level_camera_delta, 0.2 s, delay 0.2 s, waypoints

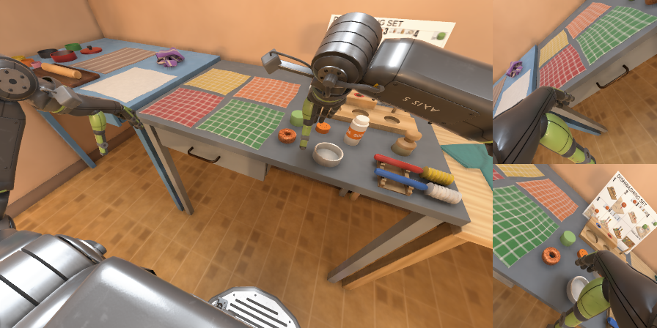R 151 267 366, 0 100 0, 37 0 93, 96, tips 15 -12 123, 21 106 124, 4 106 125, -13 107 122, -28 104 102. L -336 308 389, 0 100 0, -37 0 -93, 96, tips 15 12 123, 21 -106 124, 4 -106 125, -13 -107 122, -28 -104 102. Base. Head 22 47. Camera 1226, 0 73 68, 100 0 0

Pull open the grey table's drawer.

L506505501500500500482t500488501i500515501m500512500r500512500l500509505
